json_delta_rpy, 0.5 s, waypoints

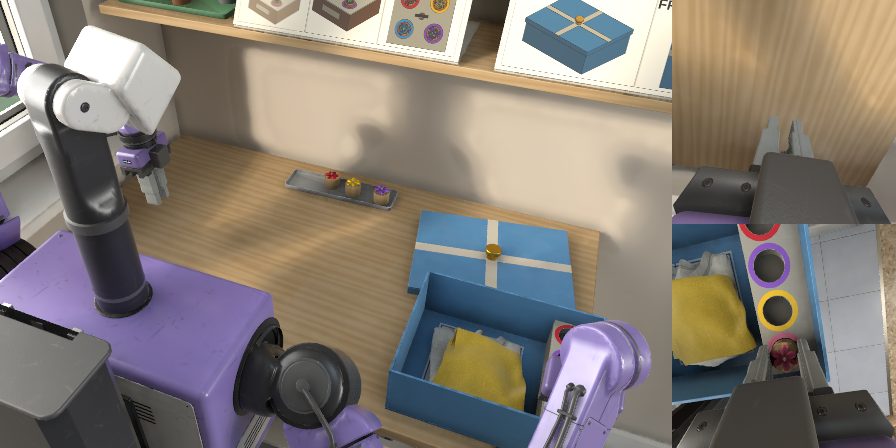R 248 -556 92, 31 0 -95, 0 -100 0, 34. L 438 257 112, 1 -9 -100, -100 0 -1, 16. Base. Camera -329 -423 841, 72 28 -64, 37 -93 1

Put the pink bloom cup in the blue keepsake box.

{"right": {"position": {"x": 0.2, "y": -0.1, "z": -14.7}, "rotation": {"roll": -0.1, "pitch": 0.0, "yaw": 0.0}, "grip": 0.26}, "left": {"position": {"x": 0.0, "y": 0.0, "z": -0.1}}, "base": {"forward": -0.1, "left": 0.0, "turn_left": 0.0}}
